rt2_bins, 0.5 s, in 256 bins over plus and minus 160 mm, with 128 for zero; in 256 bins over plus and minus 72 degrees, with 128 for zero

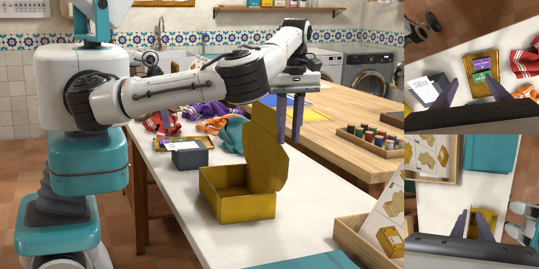R 518 -195 249, 0 0 -100, -100 5 0, 28. L 367 510 114, 22 -4 -97, 18 98 0, 81. Base. Camera 0 -1149 578, 28 91 -29, 96 -29 1

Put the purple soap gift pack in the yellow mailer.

0 128 128 128 128 128 128 199 124 157 95 128 129 127 93 128 128 128
